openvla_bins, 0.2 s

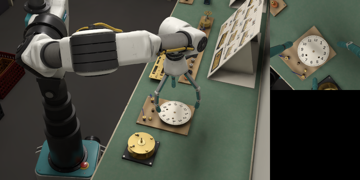R 146 35 1268, 10 71 70, 5 70 -72, 135, tips 0 -74 199, 64 37 200, -64 37 200. Camera 983, 0 -73 -68

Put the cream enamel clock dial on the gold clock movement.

128 131 131 127 124 132 198 128 128 128 128 128 128 128 128 128
